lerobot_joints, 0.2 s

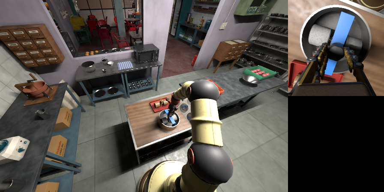R joints 10 21 37 85 0 37 131, 601 -99 172, 0 0 -100, -63 78 0, 41. Torso joints 354. Base. Camera 59 189 1026, 69 -2 -72, -3 -100 0
{"j1.pos": 10.1, "j2.pos": 21.3, "j3.pos": 36.5, "j4.pos": 85.2, "j5.pos": 0.3, "j6.pos": 36.8, "j7.pos": 130.6, "grip.pos": 31, "t1.pos": 353.6, "forward.pos": 0.0, "left.pos": 0.0, "turn_left.pos": 0.0}

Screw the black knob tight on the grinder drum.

{"j1.pos": 10.1, "j2.pos": 21.4, "j3.pos": 36.5, "j4.pos": 85.1, "j5.pos": 0.3, "j6.pos": 36.8, "j7.pos": 148.1, "grip.pos": 39, "t1.pos": 353.6, "forward.pos": 0.0, "left.pos": 0.0, "turn_left.pos": 0.0}
